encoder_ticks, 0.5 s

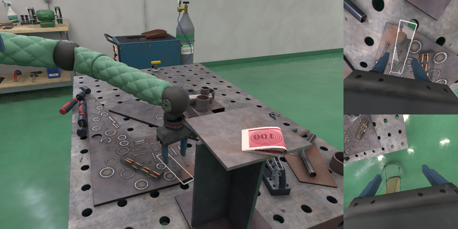R joints 91 64 -59 126 111 -115 67, 555 -323 496, 0 0 -100, 0 -100 0, 110. L joints 77 14 -88 71 78 -84 -19, 896 -65 60, 0 0 -100, -97 -23 0, 60. Torso joints 660. Camera 675 -659 564, 29 83 -48, 94 -34 0
3088,2777,1380,3482,3307,736,2808,110,2919,2206,1041,2856,2930,1094,1834,60,660

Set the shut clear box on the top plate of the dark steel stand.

3088,2776,1380,3483,3307,736,2808,110,2893,2202,1039,2840,2914,1116,1831,60,660
